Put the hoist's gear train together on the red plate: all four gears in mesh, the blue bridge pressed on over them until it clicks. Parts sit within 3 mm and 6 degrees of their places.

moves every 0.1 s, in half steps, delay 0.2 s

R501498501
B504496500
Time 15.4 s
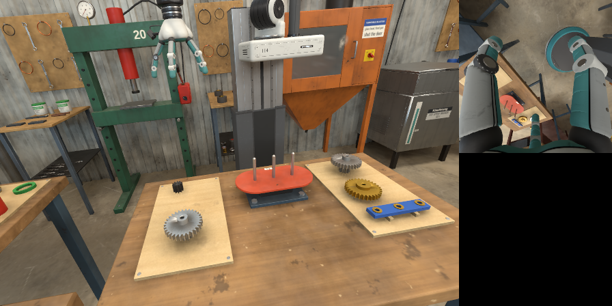C526 R457512440500600500598500522158t500410647i585472647m553573647r447573647l415472647e515384492

B513487500
B524476500
R494504492 B531468500
B532467500
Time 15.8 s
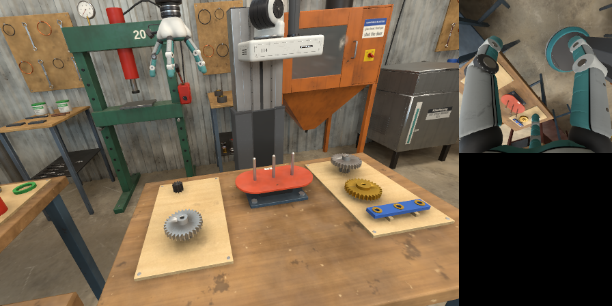C526 R455511437500600500598500522158t500410647i585472647m553573647r447573647l415472647e514384490

B526473500
B516484500
hold
hold
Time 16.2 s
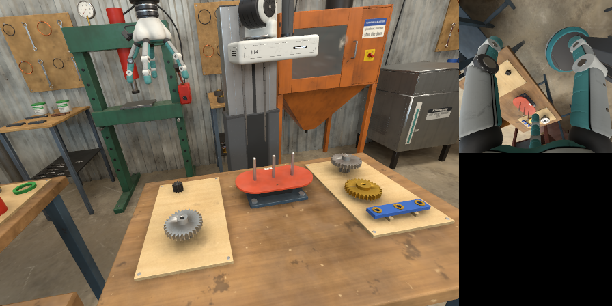C526 R444512421500600501598500522158t500410647i585472647m553573647r447573647l415472647e504384474

hold
hold
hold
hold
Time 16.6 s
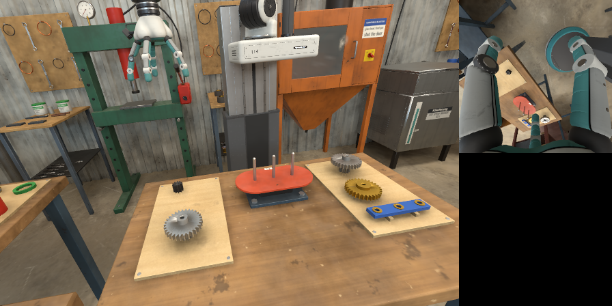C526 R445511422500600500598500522158t500410647i585472647m553573647r447573647l415472647e503384473

hold
hold
hold
Ri505499498l495499498
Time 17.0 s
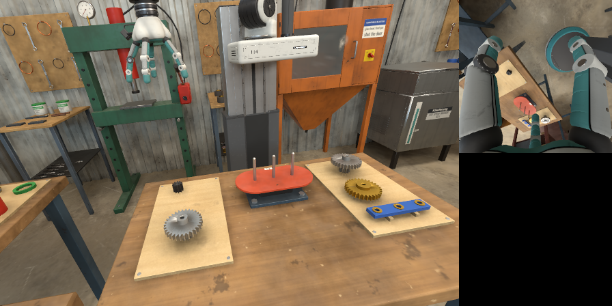C526 R444512421500600500598500522158t500410647i585472647m553573647r447573647l415472647e503384473

Ri513496493l487496493
Ri519494489l481494489
Ri518494488l482494488
Ri513496491l487496491
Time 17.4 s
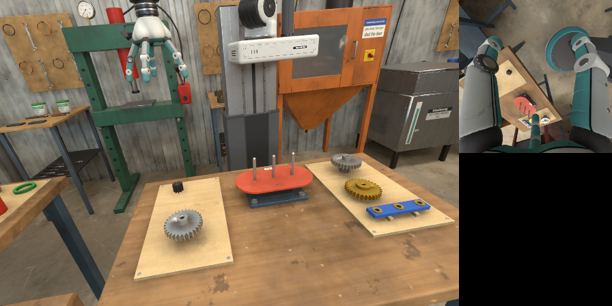C526 R444512421500600500598500522158t500410647i590471645m553573647r447573647l410471645e503384473

Ri509497493l491497493
Ri506498495l494498495
Ri505498496l495498496
R504500498t500502500m499499500r501499500
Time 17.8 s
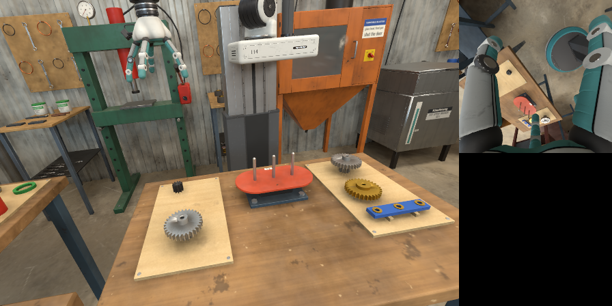C526 R444512421500600500598500522158t500410647i608465633m553573647r447573647l392465633e503384473

R525508490500504500500t500505500m497496500r503496500
R548520479500510500500t500508500m495493500r505493500
R572528468500514500500t500510500m494492500r506492500
R587534460500520500500t500510500m494491500r506491500
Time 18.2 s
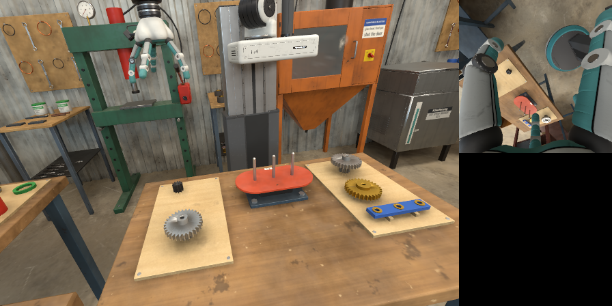C526 R448513419500600500598500519157t500414647i613463629m551570647r449570647l387463629e503384472

R594538455499524501500t500508500m494491500r506491500
R595540456499526499500t500506500m494491500r506491500
R595538456499528499500t500505500m494491500r506491500
R595538456499532499500t500506500m493491500r507491500
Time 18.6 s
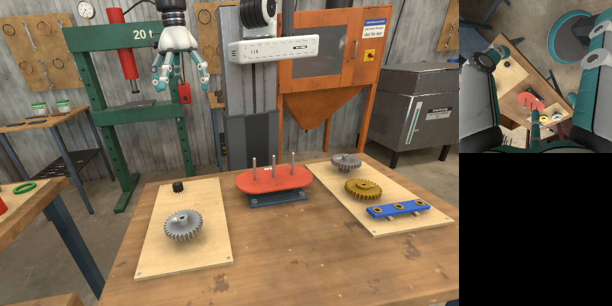C526 R466521410499600500600501504131t500425647i613463629m543559647r457559647l387463629e507385468

R594538455499532499500t500507500m493491500r507491500
R592538457499534499500t500508500m493491500r507491500
R592538457499536499500t500508500m493491500r507491500
R594538458499536499500t500508500m497496500r503496500
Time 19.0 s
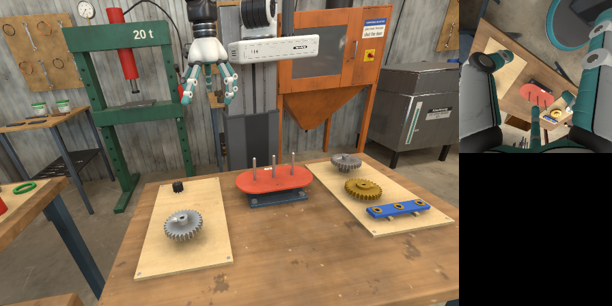C526 R486530400500600500598501481109t500433647i613463629m536549647r464549647l387463629e511387460

R594538458499536499500t500508500m497496500r503496500
R592538457499536499500t500508500
R592538457499536499500t500504500
R594538455499536499500t500505500
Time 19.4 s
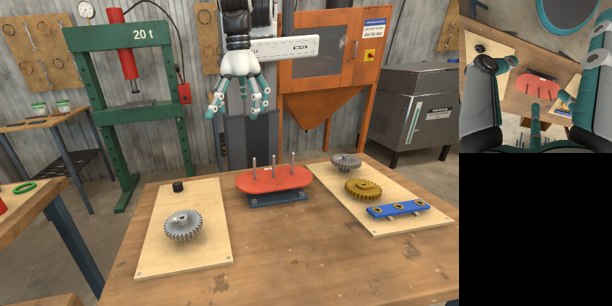C526 R507538391499600500589501455092t500443647i613463629m531543647r469542647l387463629e518391449

R592538457499534499500t500503499m498498499r502498499
R591538458499534499500t500506499i497501502m497495499r504495499l503501502
R592536457499532499500t500501500i500501500m501500500r500500499l501500500
R592536457500530497500i501500499m501501500r499502500l499500499
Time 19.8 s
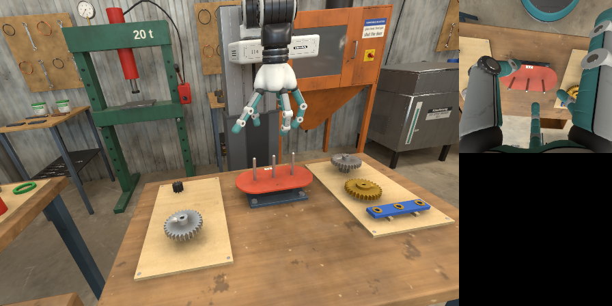C526 R527547381499600500575501434085t500448647i613463629m529541647r471540647l387463629e526398439

R592538457500528497500m502503500
R591538455499526499500
R591536455499522499500
R592534457499520499500
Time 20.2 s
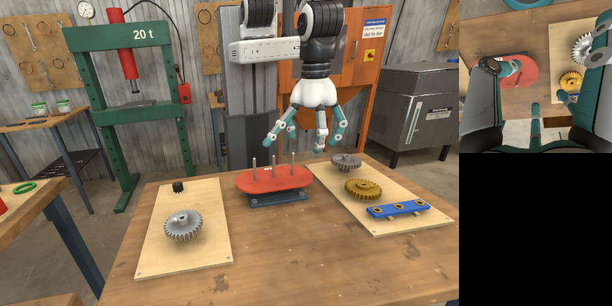C526 R545554373499600501560501420085t500449647i613464629m530540646r471541646l387463629e537407430

R592534457499514499500
R588534458
R570528466
R551518476
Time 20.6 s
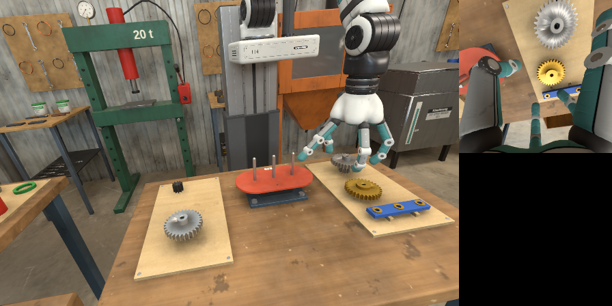C526 R565562363499600500548501412086t500449647i613463629m530541646r471541646l387463629e548419423

R526508489
hold
hold
R497496500
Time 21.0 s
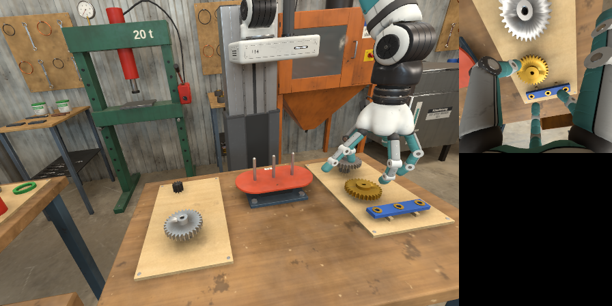C526 R577567357499600500548501412086t500449647i613463629m530541646r471541646l387463629e555427420

R497500500
R490516505
R485534511
R486548509
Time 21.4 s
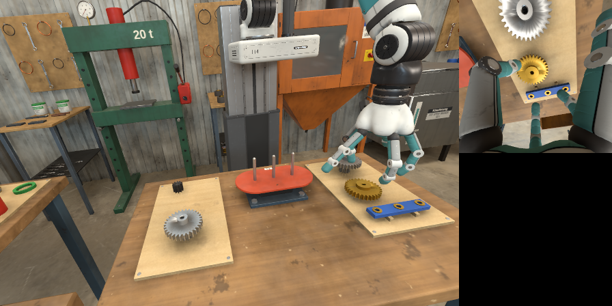C526 R577567357500600500548500412086t500449647i613463629m530541646r471541646l387463629e555427420

R493554505
R497552500
R499542501
R497524503
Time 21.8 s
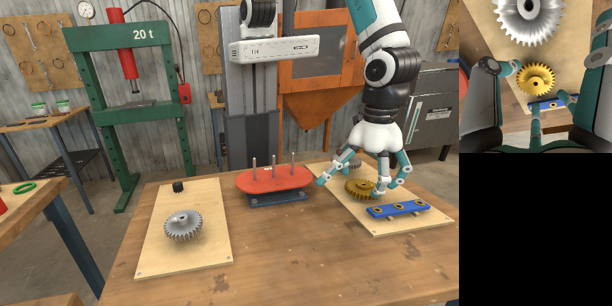C526 R575577358500600500548500412086t500449647i613463629m530541646r471541646l387463629e555433417

hold
hold
hold
hold
hold
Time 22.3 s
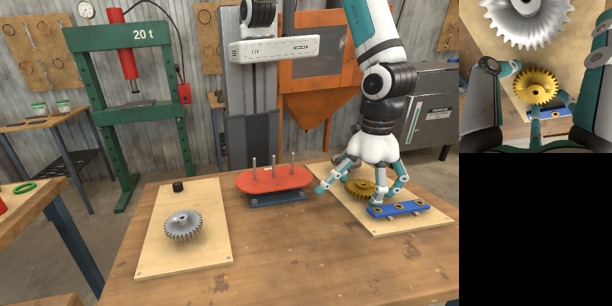C526 R575583358500600500548500412086t500449647i613463629m530541646r471541646l387463629e555438416

hold
R496496502
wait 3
Rt500504500m498497500r501497500
Rt500505500m497496500r502496500
Rt500505500
Rt500505500m497496500r503496500
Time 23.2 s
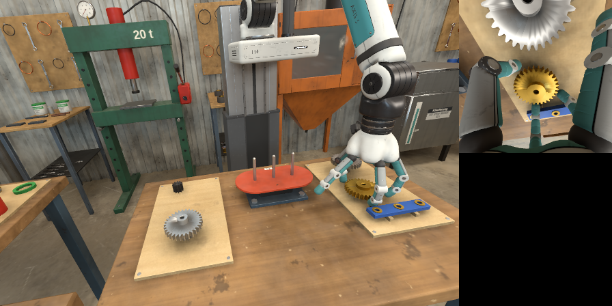C526 R575583358500600500548500412086t500449647i613463629m530541646r471541646l387463629e555438416

Rt500501500m499499500r501499500
Rt500510498i497501503m495494499r505494499l503501503
Rt500518494i494502505m491487496r509488496l506502505
Rt500522492m488484495r511485495l506502505
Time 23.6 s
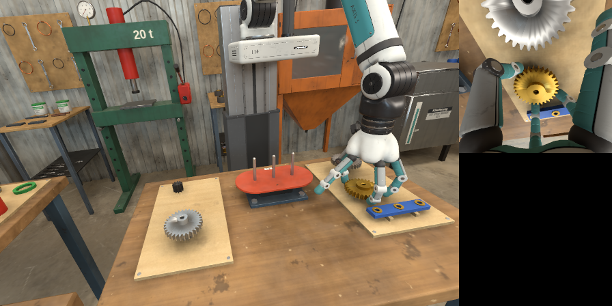C526 R575583358500600500548500412076t500454647i613463629m528538647r473537646l387463629e555438416

R496484502t500518494i494502505m490487496r509487496l506502505
R493458502i494502505l506502505
R478432504499502499500t500515496i494502505m492488497r508488497l506502505
R451416510t500514496i494502504m492489497r507489497l506502504
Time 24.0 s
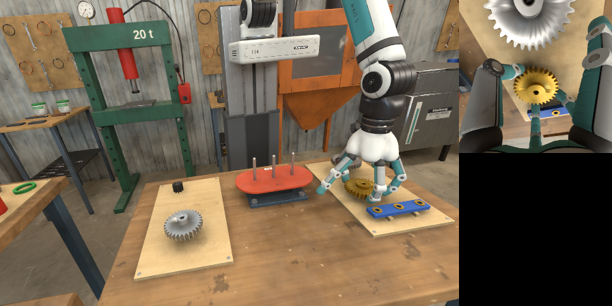C526 R575582359500600500548500412072t500457646i607465634m526536646r474536646l393465634e555437416

R431414514500506500500t500513497i494502504m493489497l506502504
R424416513501510501500t500512497i493502504m493490497r506490497l507502504
R421422513501514501500i493502504m494491497r506491497l507502504
R417424515500516500500t500511497i493502504m494492498r506492498l507502504
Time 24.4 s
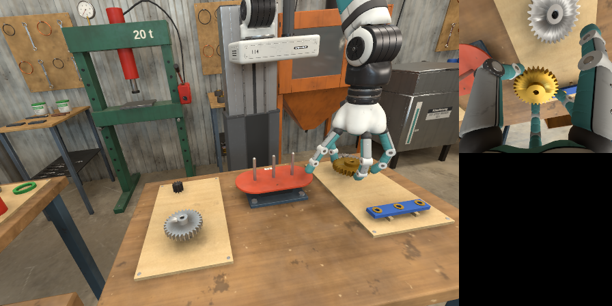C526 R564565360500600499545499411073t500456647i600468640m526537647r474536646l401468640e549423421

R412442518501516499500i494502503r505492498l506502503
R400468518501518499500t500510497i495502503m495492498r505493498l505502502
R395492519501516501500
R392502519501514501500
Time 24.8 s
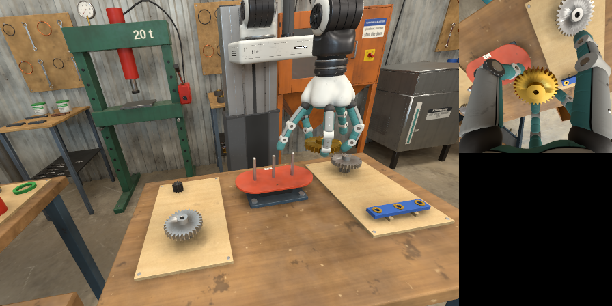C526 R549552363501600499536499407073t500456647i593470643m526537647r474536647l407470644e538410427

R405502517500510500500
R426500514499506501500
R454498510
hold
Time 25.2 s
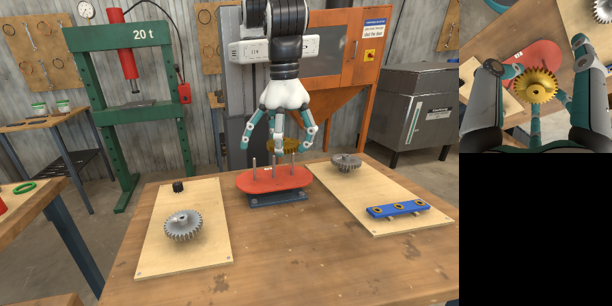C526 R525552367501600500525500403073t500456647i590471645m527537647r474536647l411471645e527408428

R497496503
hold
hold
hold
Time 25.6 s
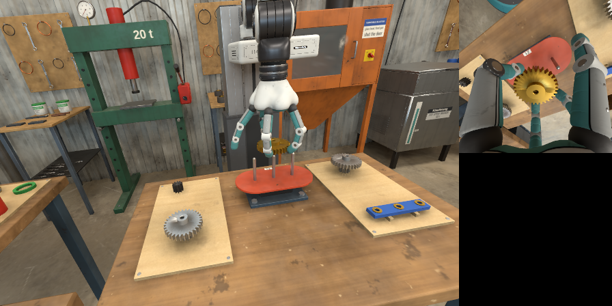C526 R521553367500600499525499403073t500456647i589471645m527537647r474536647l411471645e524408429

hold
R500496503
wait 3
R499506501
R497518503
R497528503
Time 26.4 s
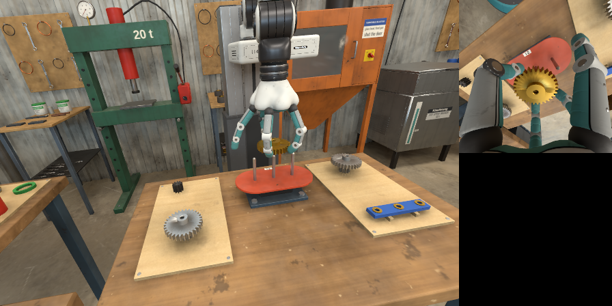C526 R521553367500600499525500403073t500456647i589471645m527537647r474536647l411471645e524408429

R499532501
R500542503
R499550501
R499544501500500500500
